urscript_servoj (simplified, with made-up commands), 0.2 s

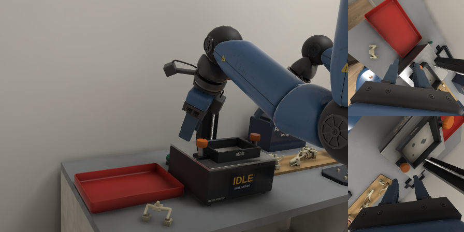R joints -13 -13 123 1 -82 54, 442 -125 200, 45 13 -88, 55 73 39, 40. L joints -11 -10 121 0 -85 -138, 455 145 197, 43 -8 -90, 44 -85 29, 40. Torso joints 818. Base. Camera -119 660 420, 75 -61 -24, -61 -79 7
right: servoj([-0.2328, -0.2194, 2.1497, 0.0230, -1.4387, 0.9425])
right: rq_move(147)
left: servoj([-0.1904, -0.1746, 2.1118, -0.0056, -1.4813, -2.4161])
left: rq_move(147)
set_torso([0.818])
set_base([0.000, 0.000, 0.0000])

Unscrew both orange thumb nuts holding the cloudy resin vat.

right: servoj([-0.2553, -0.2779, 2.1905, 0.0230, -1.4035, 1.3849])
left: servoj([-0.2282, -0.2004, 2.1286, 0.0005, -1.4390, -2.6847])
